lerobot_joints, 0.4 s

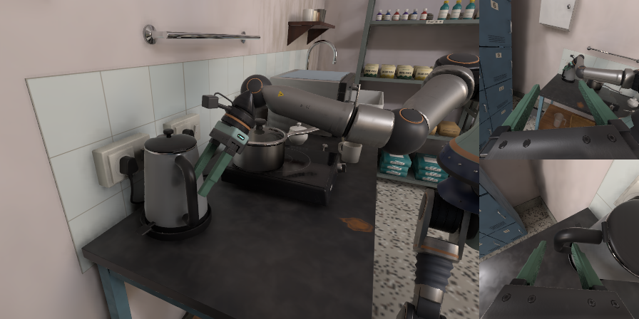R joints 72 19 76 72 144 80 -50, 471 -697 159, 53 -33 -78, -57 -82 -5, 52. L joints 24 22 2 132 -88 74 -3, 376 63 342, 26 -96 -7, -91 -27 32, 80. Torso joints 311. Camera 887 -408 436, -83 -39 -40, -43 90 1
{"right_j1.pos": 72.5, "right_j2.pos": 18.8, "right_j3.pos": 75.6, "right_j4.pos": 72.1, "right_j5.pos": 143.8, "right_j6.pos": 80.0, "right_j7.pos": -49.7, "right_grip.pos": 65, "left_j1.pos": 23.8, "left_j2.pos": 21.8, "left_j3.pos": 1.7, "left_j4.pos": 132.2, "left_j5.pos": -88.3, "left_j6.pos": 74.4, "left_j7.pos": -2.7, "left_grip.pos": 100, "t1.pos": 310.8}

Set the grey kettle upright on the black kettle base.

{"right_j1.pos": 77.8, "right_j2.pos": 16.2, "right_j3.pos": 70.1, "right_j4.pos": 86.5, "right_j5.pos": 139.0, "right_j6.pos": 93.9, "right_j7.pos": -54.0, "right_grip.pos": 87, "left_j1.pos": 23.9, "left_j2.pos": 21.8, "left_j3.pos": 1.7, "left_j4.pos": 132.2, "left_j5.pos": -88.3, "left_j6.pos": 74.4, "left_j7.pos": -2.7, "left_grip.pos": 100, "t1.pos": 310.8}
